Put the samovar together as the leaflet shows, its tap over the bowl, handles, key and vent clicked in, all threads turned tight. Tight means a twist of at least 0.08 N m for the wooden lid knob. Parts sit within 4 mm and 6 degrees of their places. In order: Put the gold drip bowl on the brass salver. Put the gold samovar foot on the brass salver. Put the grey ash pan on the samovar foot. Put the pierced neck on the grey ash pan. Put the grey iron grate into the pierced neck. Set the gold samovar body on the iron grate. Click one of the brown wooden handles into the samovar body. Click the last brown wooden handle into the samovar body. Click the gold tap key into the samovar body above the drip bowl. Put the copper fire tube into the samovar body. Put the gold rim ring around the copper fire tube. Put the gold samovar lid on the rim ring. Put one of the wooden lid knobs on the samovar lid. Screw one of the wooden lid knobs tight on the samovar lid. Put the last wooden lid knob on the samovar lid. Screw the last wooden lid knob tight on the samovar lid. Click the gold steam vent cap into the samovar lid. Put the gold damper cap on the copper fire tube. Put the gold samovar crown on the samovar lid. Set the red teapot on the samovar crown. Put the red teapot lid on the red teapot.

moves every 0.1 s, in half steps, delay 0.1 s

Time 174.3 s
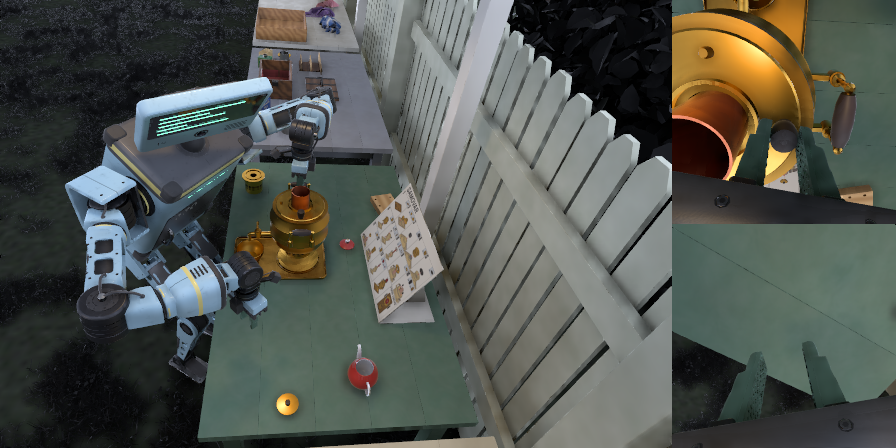C541 R462747431500600500572500431034e396686392 L491713543500600501511499599023e507669618

L500500500500502500500
L500500500500536500500
L500502500500582500500
L500502500500606500500e503508497
L500504500500610500500
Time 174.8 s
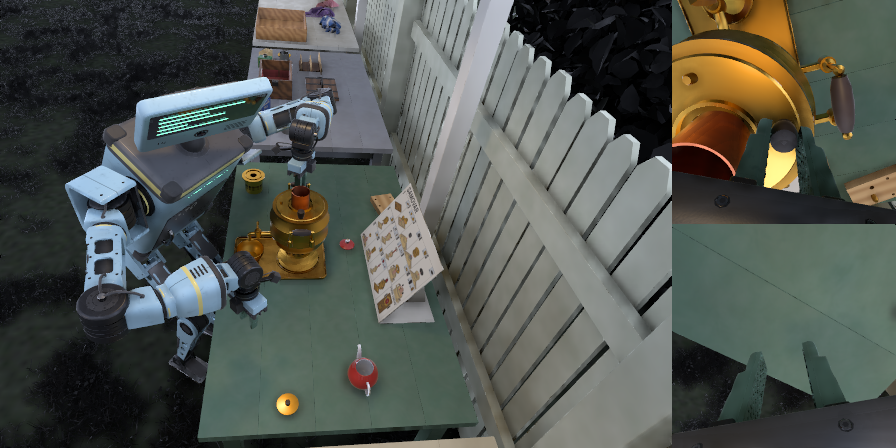C541 R462747431500600500572499431034e396686392 L491713543500600501549500587023e507670618

L500504500500610500500
L500504500500610500500e503510497
L500504500500610500500
L500504500500610500500
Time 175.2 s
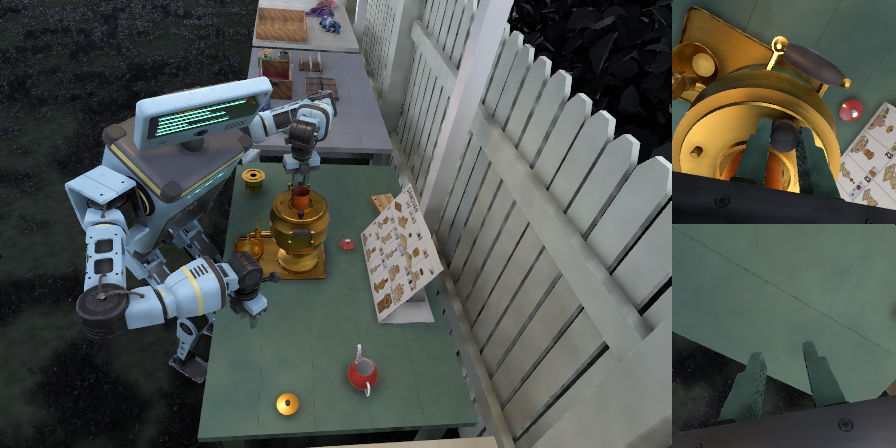C541 R462747431500600500572499431034e396686392 L491713543500600500598500522023e508672617

L500504500500610500500e501506496
L500504500500610500500
L500504500500610500500
L500504500500610500500
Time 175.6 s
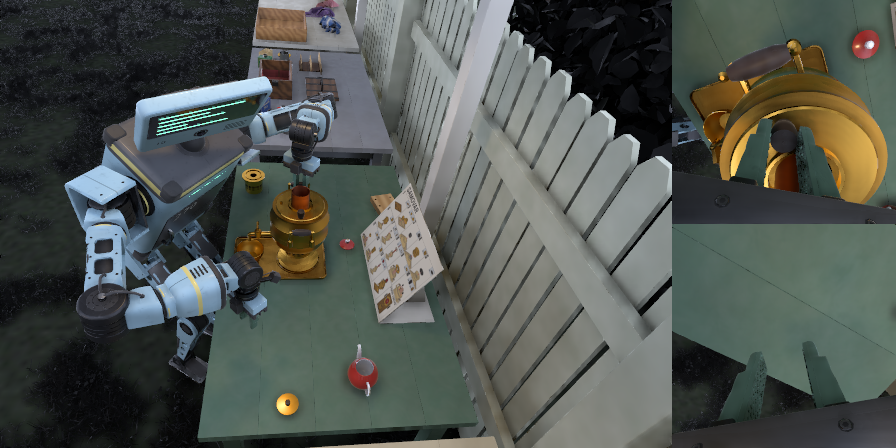C541 R462747431500600500572499431034e396686392 L492713543500600500582500442023e508674617

L500504500500610500500e501506496
L500504500500610500500
L500504500500610500500
L500504500500610500500
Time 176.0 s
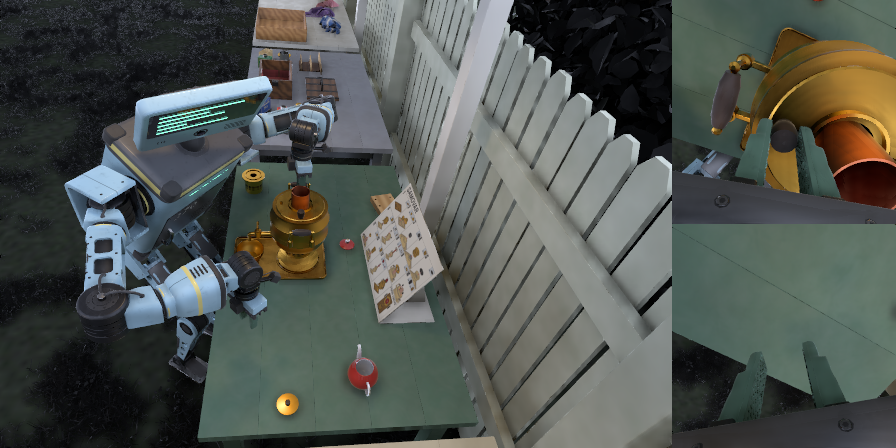C541 R462747431500600500572499431034e396685392 L492713543500600500512500401023e509676616

L500504500500608500500e501512496
L500504500500610500500
L500504500500610500500
L500504500500608500500e501506499
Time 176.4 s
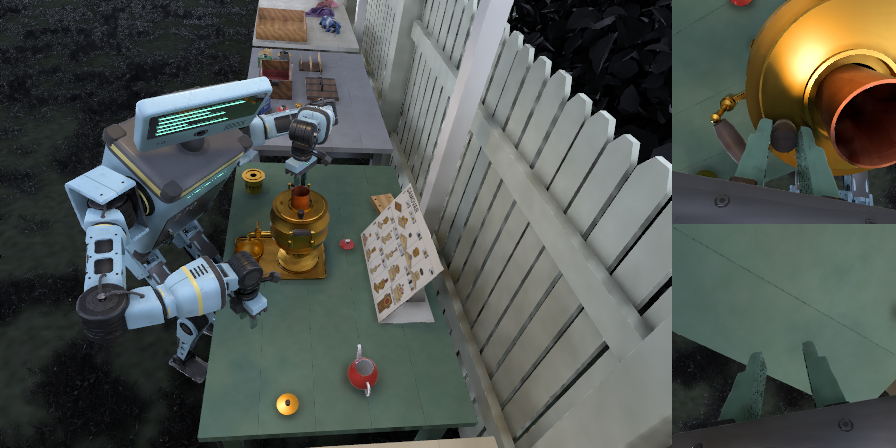C541 R462747431500600500572500431034e396686392 L492713543500600500442500418023e509679615

L500504500500592500500
L500504500500572500500
L501504501500546500500
L501504501500526500500
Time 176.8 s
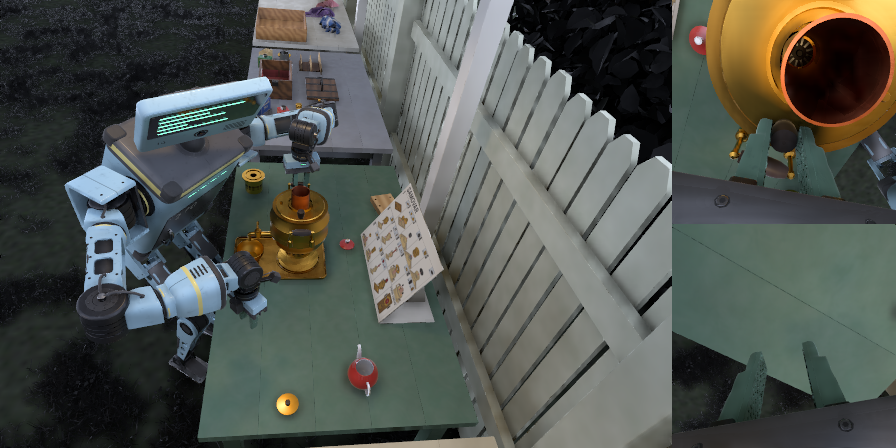C541 R462747431500600500572499431034e396686392 L491713543500600500402500478023e510680615

hold
L500504500500502500500
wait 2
L500500500500500500500
hold
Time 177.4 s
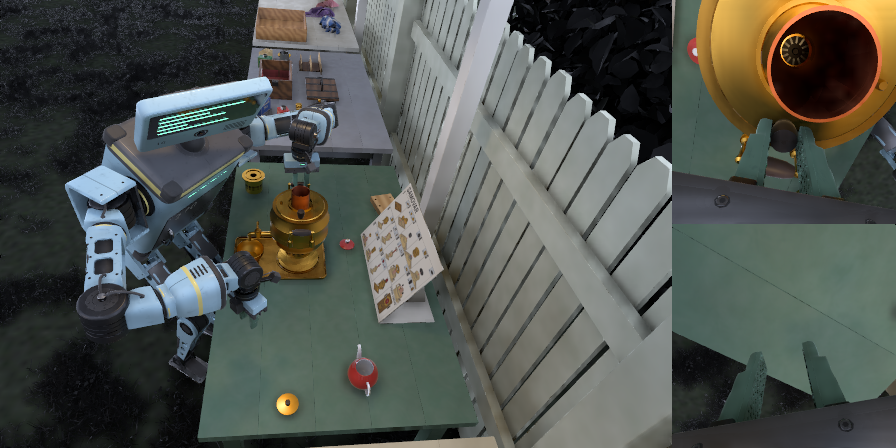C541 R462747431500600500572499431034e396686392 L491713543500600500401500486023e510681615

hold
hold
L500500500500500500510
L500500500500500500507
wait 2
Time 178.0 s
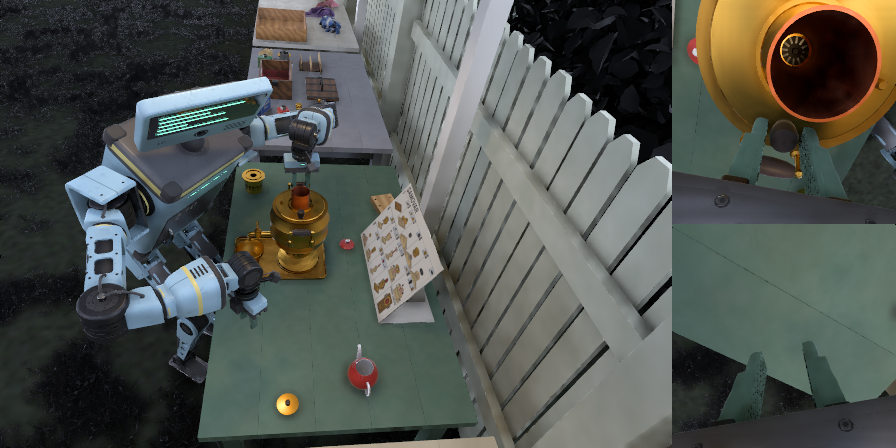C541 R462747431500600500572499431034e396686392 L491713543500600500401500486030e510681615

L500500500500488500500
L500500500500448500500
L501498501500410500500
L501498501500392500500e497486506
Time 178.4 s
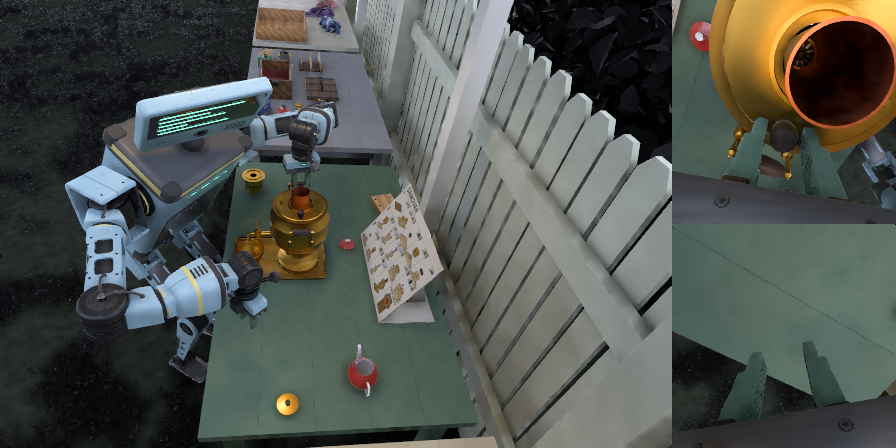C541 R462747431500600500572499431034e396686392 L491713543500600500408500460030e510680615

L500500500500390500500
L499500499500390500500
L500500500500392500500e496486502
L500500500500392500500
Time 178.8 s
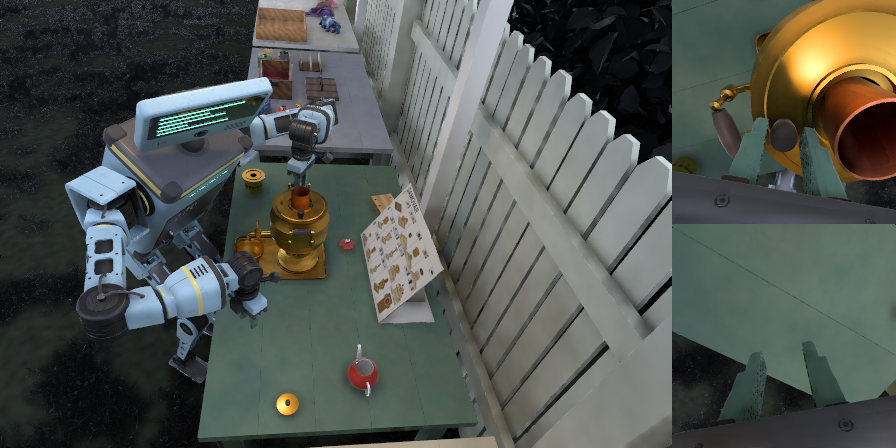C541 R462747431500600500572499431034e396686392 L492713543500600500468500405030e509678615

L500500500500390500500
L500500500500392500500
L500500500500390500500e496486502
L500500500500390500500
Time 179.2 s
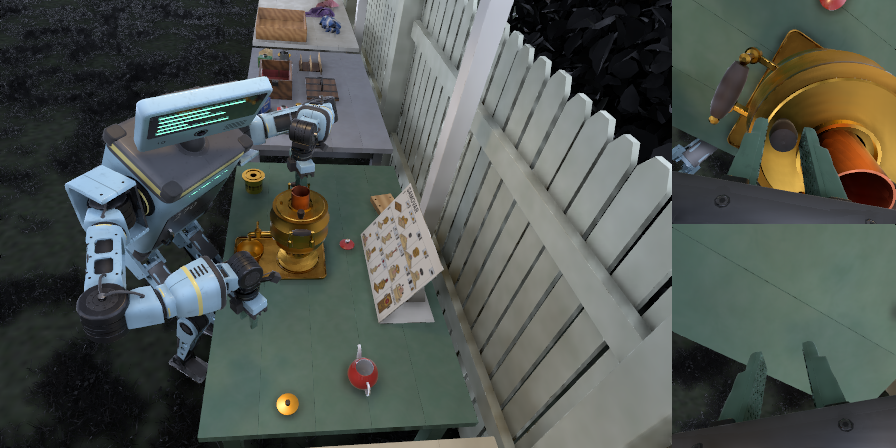C541 R462747431500600500572499431034e396686392 L492713543500600500539500408030e509676616

L500500500500392500500
L500500500500390500500e496486504
L500500500500390500500
L500498500500390500500
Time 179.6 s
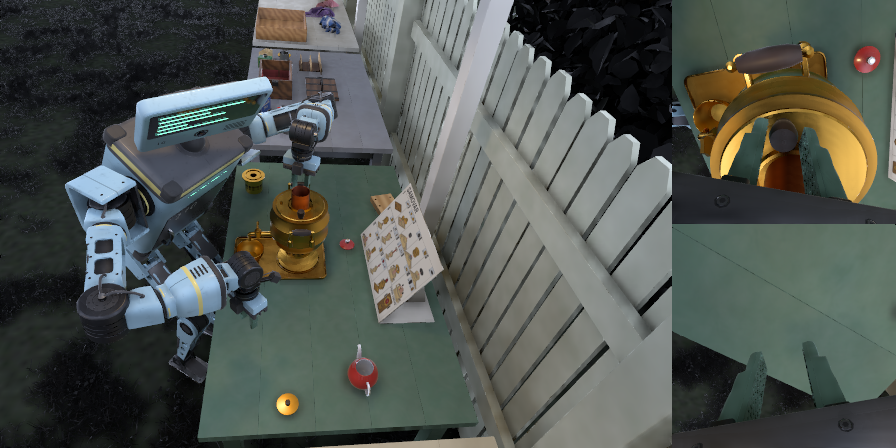C541 R462747431500600500572499431034e396686392 L492713543500600501597500477030e508673617

L500500500500390500500
L500500500500390500500e496488504
L500500500500390500500
L500500500500390500500
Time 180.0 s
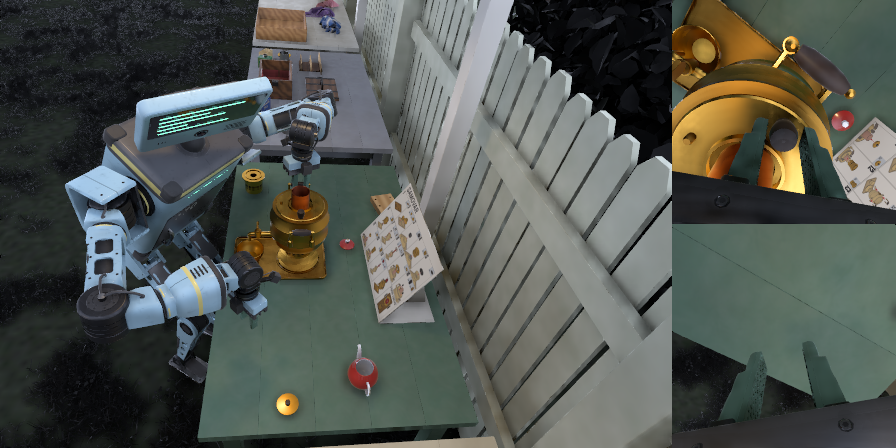C541 R462747431500600500572500431034e396686392 L492713543500600501582500557030e507671617

L500500500500396500500
L500500500500414500500e496488504
L499500499500436500500
L499500499500460500500
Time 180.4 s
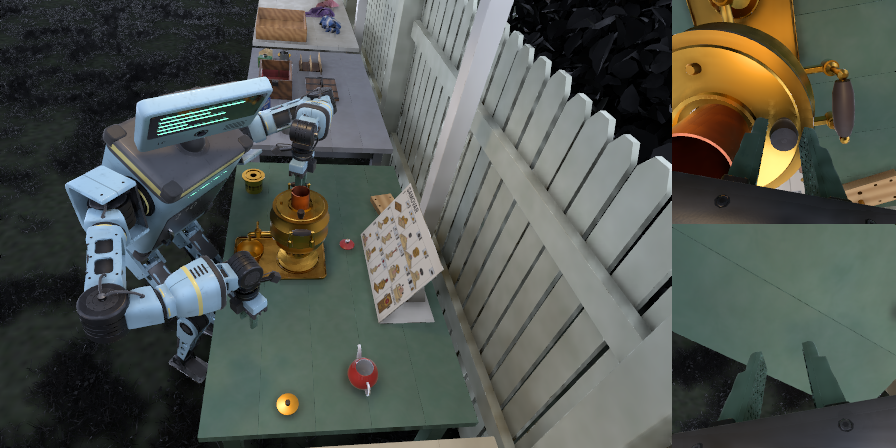C541 R462746431500600500572499431034e396686392 L492713543500600501526499597030e507669618

L500500500500480500470
hold
hold
hold
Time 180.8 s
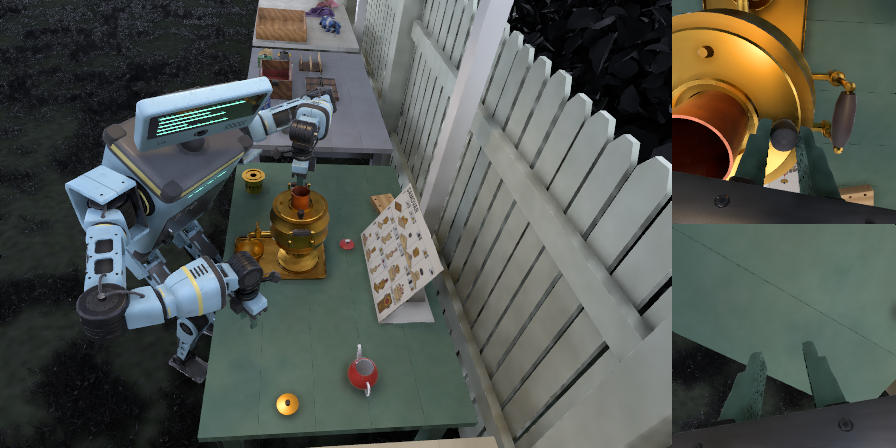C541 R462747431500600500572499431034e396686392 L492713543500600501512499599023e507668618

L500500500500510500500
L500502500500550500500
L500502500500590500500
L500504500500606500500e501506501
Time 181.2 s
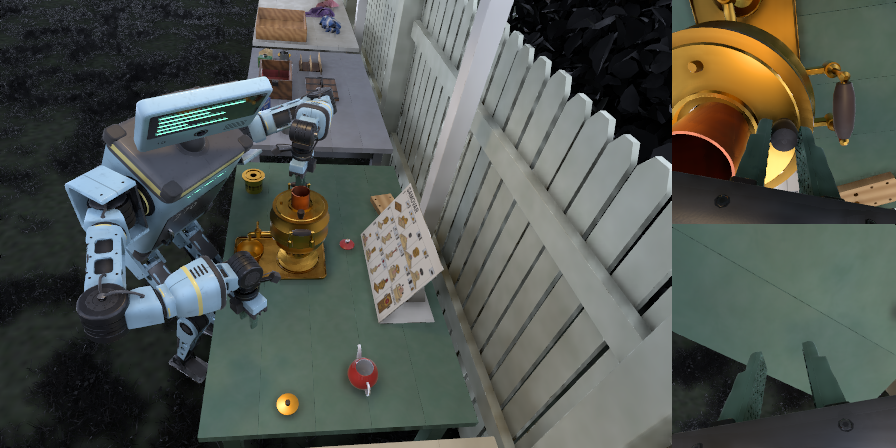C541 R462747431500600500572499431034e396686392 L492713543500600501537499593023e507669618

L500504500500610500500
L500504500500610500500
L500504500500610500500
L500504500500610500500e503510500
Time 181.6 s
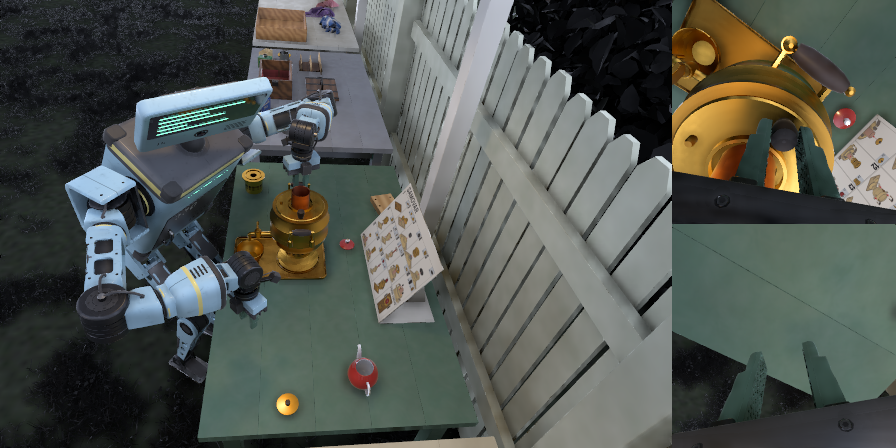C541 R462747431500600500572499431034e396686392 L492713543500600501593500536023e507671617

L500504500500612500500
L500504500500612500500
L500504500500610500500e503512500
L500504500500610500500
